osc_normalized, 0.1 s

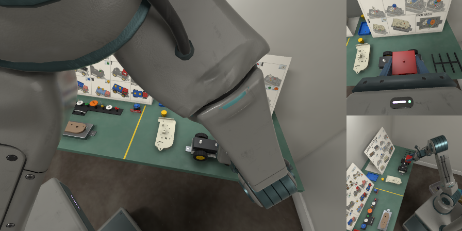R 590 -101 133, 62 41 -67, 55 -84 0, 55. Camera 266 -129 550, 51 42 -75, 67 -74 5

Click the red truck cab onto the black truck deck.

[0.043, -0.006, 0.000, 0.000, 0.000, 0.000, 0.18]
